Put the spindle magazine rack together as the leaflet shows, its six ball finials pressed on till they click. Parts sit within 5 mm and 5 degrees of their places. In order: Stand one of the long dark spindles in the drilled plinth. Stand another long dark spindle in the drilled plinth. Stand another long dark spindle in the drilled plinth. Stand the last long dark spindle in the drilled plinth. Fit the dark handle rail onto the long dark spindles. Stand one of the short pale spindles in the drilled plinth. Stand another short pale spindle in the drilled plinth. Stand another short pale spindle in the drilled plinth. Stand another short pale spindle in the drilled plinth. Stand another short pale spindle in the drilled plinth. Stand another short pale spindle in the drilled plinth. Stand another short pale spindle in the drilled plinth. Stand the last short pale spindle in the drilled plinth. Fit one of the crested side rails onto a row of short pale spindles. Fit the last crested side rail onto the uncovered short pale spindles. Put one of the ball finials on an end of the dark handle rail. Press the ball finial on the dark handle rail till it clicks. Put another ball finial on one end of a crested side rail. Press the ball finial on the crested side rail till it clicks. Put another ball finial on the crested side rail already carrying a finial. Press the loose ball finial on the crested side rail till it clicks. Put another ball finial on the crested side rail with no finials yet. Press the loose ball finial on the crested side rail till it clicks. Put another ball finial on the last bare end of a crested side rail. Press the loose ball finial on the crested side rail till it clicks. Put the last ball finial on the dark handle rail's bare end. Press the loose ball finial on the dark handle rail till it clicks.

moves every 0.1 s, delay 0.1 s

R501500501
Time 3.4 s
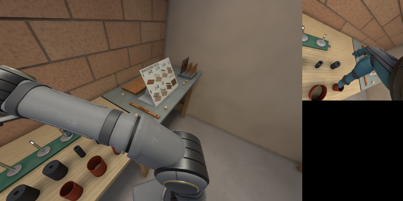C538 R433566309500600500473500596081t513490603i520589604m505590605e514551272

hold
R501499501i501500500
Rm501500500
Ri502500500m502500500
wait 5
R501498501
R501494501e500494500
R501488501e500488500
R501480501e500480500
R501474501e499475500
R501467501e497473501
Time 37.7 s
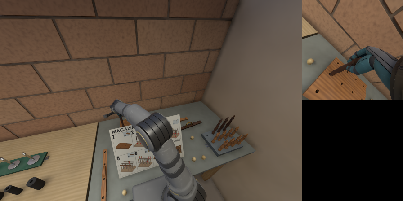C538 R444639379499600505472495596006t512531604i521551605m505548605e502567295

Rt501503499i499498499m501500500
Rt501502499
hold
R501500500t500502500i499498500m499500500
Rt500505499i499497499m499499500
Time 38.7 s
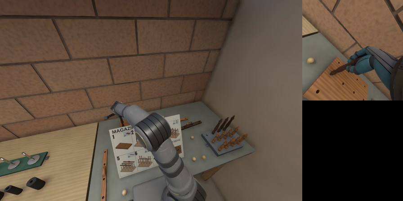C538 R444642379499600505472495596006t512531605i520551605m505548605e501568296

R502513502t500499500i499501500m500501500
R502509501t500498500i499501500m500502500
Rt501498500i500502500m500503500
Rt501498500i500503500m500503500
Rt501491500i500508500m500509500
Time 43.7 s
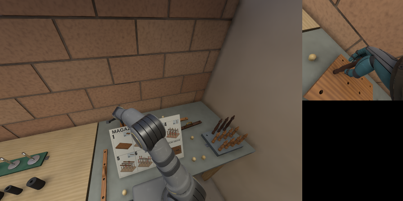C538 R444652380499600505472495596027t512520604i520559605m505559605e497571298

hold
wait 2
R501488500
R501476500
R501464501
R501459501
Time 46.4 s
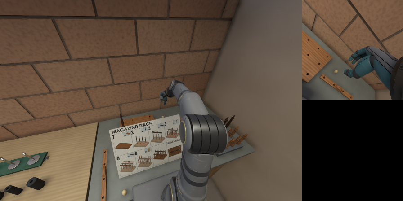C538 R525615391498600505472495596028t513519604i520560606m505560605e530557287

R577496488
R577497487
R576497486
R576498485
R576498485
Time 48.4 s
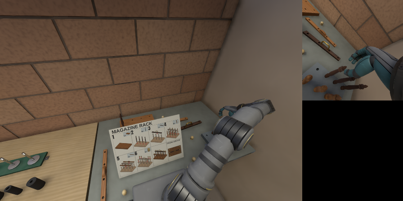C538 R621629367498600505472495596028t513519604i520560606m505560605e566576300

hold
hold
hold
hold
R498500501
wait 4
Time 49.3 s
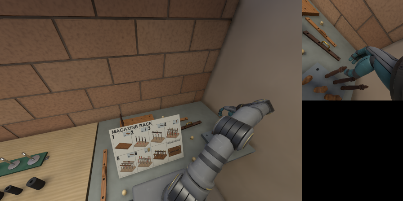C538 R621630367498600505472495596028t513519604i520560606m505560605e565576300

R500510500
R500521500
R500530500
R500532500t500503500i500496500m500497500
R499525500i499498500m500498500
R499517500t500507499i499496499m500496499
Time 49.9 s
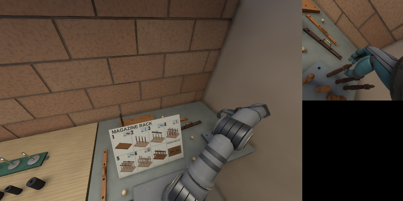C538 R621637367498600505472495596027t513519604i520559606m505559606e566577301

Rt500501500i500499500m500499500
Rt500503499i500497499m500498499
Rt500500501i500499500m500499500
Rt500502500
Rt500500501i500499500m500499500
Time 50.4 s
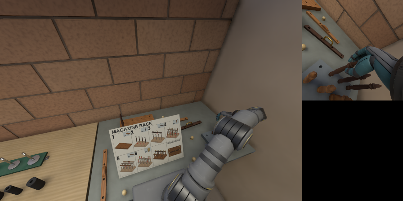C538 R621641367498600505472495596019t513524604i520555605m505556605e567578301

Rt500504500i500496500m500496500
Rt500504500m500496500
Rt500505500i500496500m500496500
Rt500502499i500501500m501500500
Rt500505498i500499499m500498499
Rt500508497i499498499m500497498
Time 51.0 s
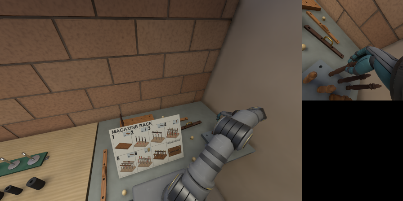C538 R621641367498600505472495596013t513527605i520552605m506553605e567578301

Ri499497499
hold
Rm500496499
hold
hold
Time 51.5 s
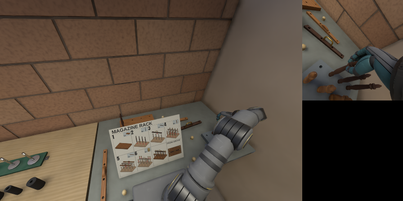C538 R621641367498600505472495596012t513528604i519552605m506553605e567578301

R500488501
R500476501
R500466500
R499461500
R495459501
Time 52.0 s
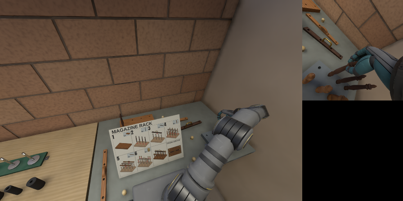C538 R620632367498600505472495596012t513528604i519552605m506553605e565572301

R488457503
R472458506
R455463508
R440469511
R432476512
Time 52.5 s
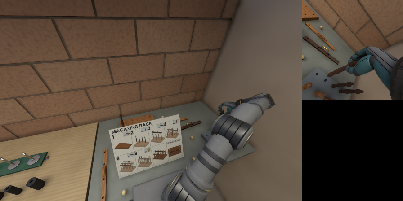C538 R611615369499600505472495596012t513528604i519552605m506553605e556564297

R429481512
R427485512
R427488512
R427489512
R427490511
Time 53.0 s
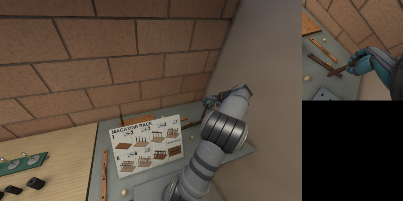C538 R587612373499600505472495596012t513528604i519552605m506553605e544560290

R427490511
R426492510
R426492510
R426493510t500505499m499495498
R426493510
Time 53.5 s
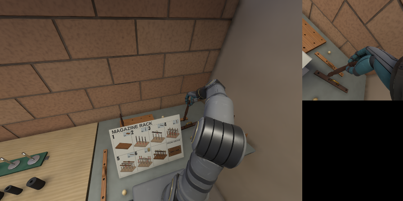C538 R558609377499600505472495596012t513528604i519552605m506553605e535556281

R427494509
R426495508
R426496508
R426497508
R426499508
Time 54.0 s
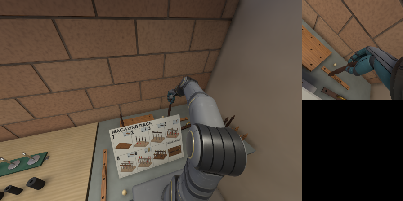C538 R529607381499600505472495596012t513528604i519552605m505552605e530555277

R426500507
R426502507
R426505506
R426508505
R427511504
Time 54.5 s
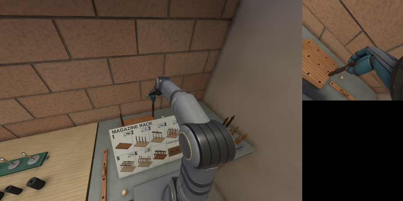C538 R500607384499600505472495596012t513528604i519552605m505552605e527556281

R428515503
R430520503t500507498i500498500
R436529503
R446536502
R464540501
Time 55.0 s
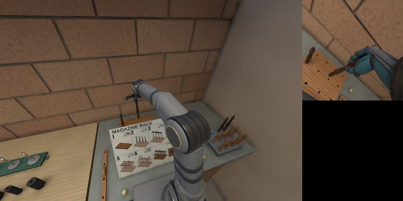C538 R472613385499600505472495596012t513528604i519551605m505552605e521559291

R481540500
R493537500
R499534500
R501525500
R501517500
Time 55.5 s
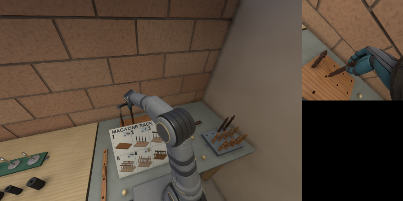C538 R463629385499600505472495596011t513528604i520551605m505552605e516562296

R501509501
R501505501
hold
hold
hold
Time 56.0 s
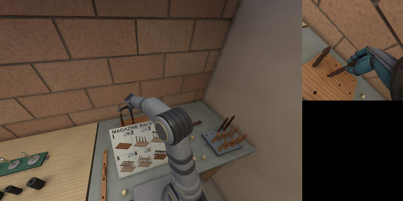C538 R463633385498600505472495596011t513528604i520551605m505552605e515563297

hold
hold
R502499500
Rt499506498i500498499
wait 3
R499501500
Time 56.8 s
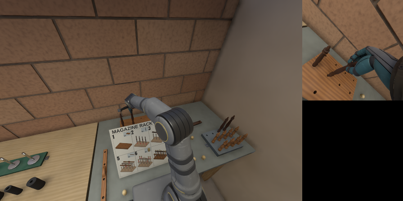C538 R463633385498600505472495596011t512528604i520551605m505552605e515563297

R498503500
R498505500
R499507500
R500508500
R500508500
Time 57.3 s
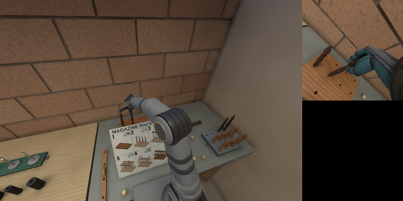C538 R462635385499600505472495596011t512528604i520551605m505552605e515563298

hold
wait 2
R501500501
R501497501
R502496501
hold
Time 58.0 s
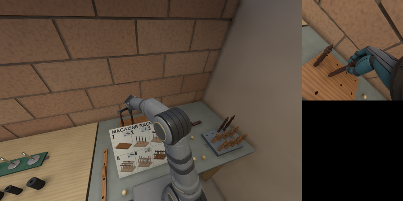C538 R462636385498600505472495596011t512528604i520551605m505552605e514563298

R502497501
hold
R501499501
hold
hold
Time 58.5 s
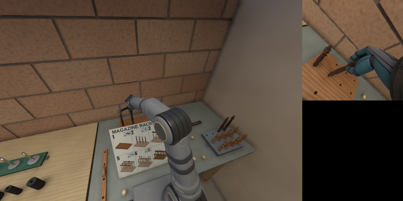C538 R462635385498600505472495596011t512528604i520551605m505552605e515563298

R502500501
R503500501
R503501501
R503502500
R502503500
R501504500
hold
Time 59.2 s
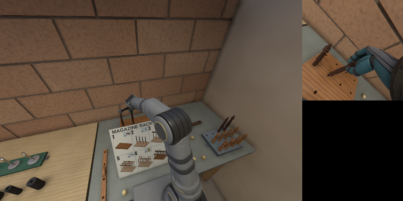C538 R463636385498600505472495596011t512528604i520551605m505552605e515563298

hold
R501501501
hold
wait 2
R500504500
R500509499t501505499m500496498
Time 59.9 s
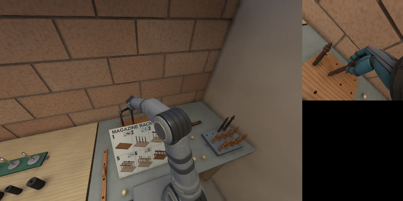C538 R463637386498600505472495596011t512528604i520551605m505552605e515563298

R499513499t500502500i500499500m500499500
R499514499t500499500i500501500m500501500
R499510500t500499500i500502500m500502500
Rt500498500i500502500m500502500
Rt500498500i500503500m500502500
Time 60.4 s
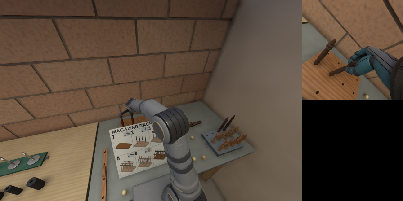C538 R463641385499600505472495596014t513526604i520552605m505554605e514564299

Rt500494500i500505500m500505500
R501500500i500505500
Rt500495500i500504501
Ri500503501
R501493500
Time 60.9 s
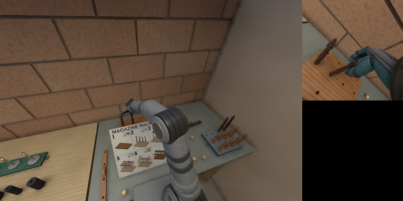C538 R463642385498600505472495596026t512520604i520558605m505559605e513564299

R501482500
R501470501
R501462501
R509458501
R522454503
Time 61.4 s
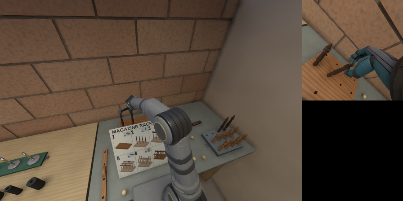C538 R463633385498600505472495596027t512519604i520559606m505559605e516562296

R540456505m501500500
R555461507500501500500
R566469507500503500500
R572476506500506500500
R574481503500509500500
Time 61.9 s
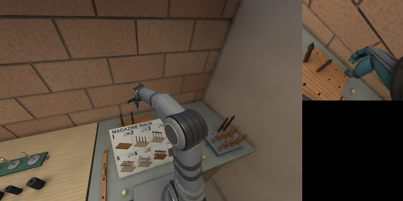C538 R480618387498600505474494596028t512519604i520559606m506559605e524558289

R575485501500511500500
R576488498500512500500
R576491496499513500500
R576493494499514500500
R576494493499515499500
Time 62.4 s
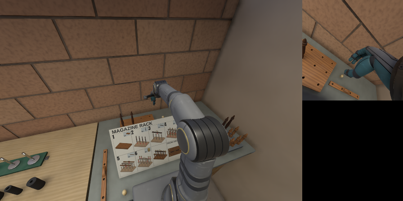C538 R507613387499600506487494599028t512519604i520559606m506559605e528556283

R576495493500515499500
R577496492500516499500
R576497491500516500500
R576498491500516500500
R576499491500516500500
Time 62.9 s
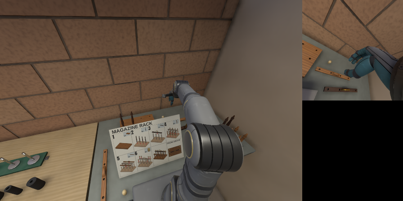C538 R537611384500600505507495600028t512519604i520559606m506559605e530555278

R576500491500515500500
R576501491500515499500
R576502490500515499500
R576503490500515499500
R576504490500514500500
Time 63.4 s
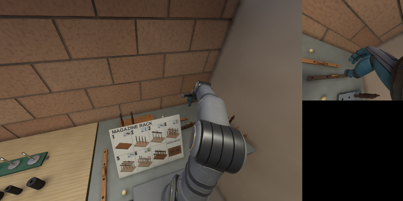C538 R570611380501600505530495595028t512519604i520559606m506559605e534556281

R576505491500513500500
R576506491500512500500
R576508491500510499500
R576509490500508499500
R575512490
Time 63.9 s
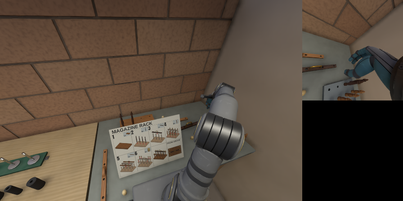C538 R599613376502600505545495589028t512519604i520559606m506559605e542559289

R574514490
R571520491
R567527491
R554533493
R534535495
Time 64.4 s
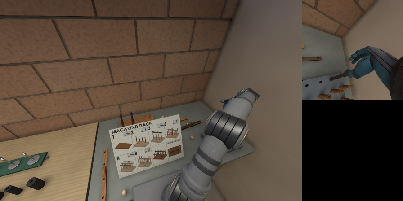C538 R625619372502600504548495588028t512519604i520559606m506559605e554566296

R516529498
R505518499
hold
hold
hold
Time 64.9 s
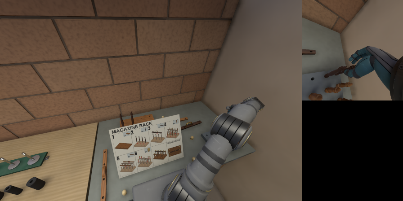C538 R634629371503600505548495588028t512519604i520559606m506559605e561571299

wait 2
R500500501
R500506501
R500517500
R499526500
R499532500
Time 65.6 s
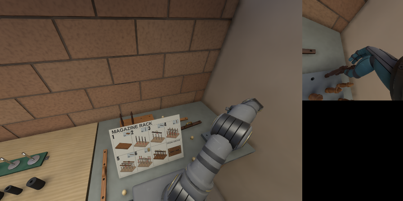C538 R634632371503600505548495588028t512519604i520559606m506559605e561572299

R499529500t500504500i500496500m500496500
R499522500i500497500m500499500
R500512500t500502500m500499500
R500505500t500501500i500498500m500499500
Rt501505499i500496499m499497499
